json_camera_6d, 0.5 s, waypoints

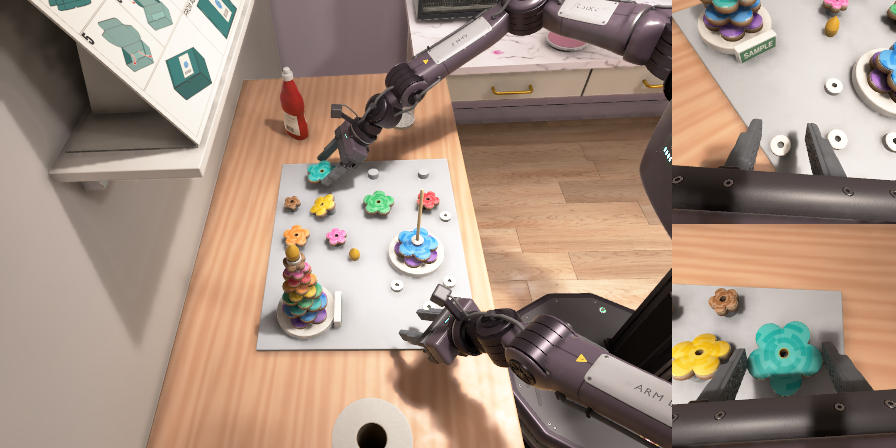R -27 -137 1157, -65 56 52, -14 -76 64, 76. L 146 186 860, -48 10 87, 66 -61 43, 44. Camera 856, -7 -63 -77
{"right": {"position": [-0.027, -0.137, 1.157], "rotation": [-0.751, -0.339, -0.567, -0.138, -0.759, 0.637], "gripper": 0.076}, "left": {"position": [0.146, 0.186, 0.860], "rotation": [-0.577, -0.786, -0.220, 0.664, -0.609, 0.434], "gripper": 0.044}}

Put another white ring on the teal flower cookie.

{"right": {"position": [0.015, -0.146, 1.059], "rotation": [-0.736, -0.279, -0.617, -0.248, -0.737, 0.629], "gripper": 0.070}, "left": {"position": [0.146, 0.186, 0.859], "rotation": [-0.577, -0.786, -0.221, 0.664, -0.609, 0.434], "gripper": 0.044}}
